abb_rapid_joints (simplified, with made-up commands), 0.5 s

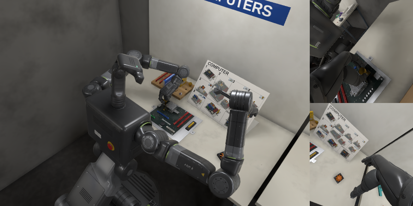R joints 150 86 -86 108 97 -107 22, 341 -443 334, 0 0 -100, 100 0 0, 96, tips 15 -12 123, 21 106 124, 4 106 125, -13 107 122, -28 104 102. L joints 105 10 -101 73 125 -110 -135, 441 53 67, 0 0 -100, 94 -34 0, 18, tips 17 -32 123, 24 -64 125, 7 -65 124, -10 -43 56, -22 -42 51. Torso joints 204. Base. Camera -424 -666 1110, 53 49 -69, 69 -72 1
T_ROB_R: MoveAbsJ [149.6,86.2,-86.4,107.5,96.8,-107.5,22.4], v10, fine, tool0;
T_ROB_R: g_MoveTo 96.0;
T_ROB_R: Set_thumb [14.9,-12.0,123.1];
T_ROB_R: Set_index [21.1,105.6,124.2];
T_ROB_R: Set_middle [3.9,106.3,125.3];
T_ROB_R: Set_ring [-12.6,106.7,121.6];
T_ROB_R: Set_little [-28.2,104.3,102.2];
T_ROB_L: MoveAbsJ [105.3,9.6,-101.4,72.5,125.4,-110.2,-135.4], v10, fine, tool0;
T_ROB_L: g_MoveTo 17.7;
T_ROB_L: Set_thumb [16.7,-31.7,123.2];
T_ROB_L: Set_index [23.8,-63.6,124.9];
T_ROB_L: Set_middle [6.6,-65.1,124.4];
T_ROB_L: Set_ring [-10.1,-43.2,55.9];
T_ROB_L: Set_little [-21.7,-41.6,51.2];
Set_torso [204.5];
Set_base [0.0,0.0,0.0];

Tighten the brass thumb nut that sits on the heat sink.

T_ROB_R: MoveAbsJ [149.6,86.2,-86.4,107.5,96.8,-107.4,22.3], v10, fine, tool0;
T_ROB_L: MoveAbsJ [105.2,9.5,-101.4,72.2,125.4,-110.4,-135.6], v10, fine, tool0;
T_ROB_L: g_MoveTo 2.7;
T_ROB_L: Set_thumb [12.7,-42.1,119.6];
T_ROB_L: Set_index [23.2,-59.5,123.8];
T_ROB_L: Set_middle [6.5,-60.7,123.6];
T_ROB_L: Set_ring [-10.4,-42.6,56.2];
T_ROB_L: Set_little [-21.0,-40.7,51.9];
Set_base [-0.1,-0.1,0.0];
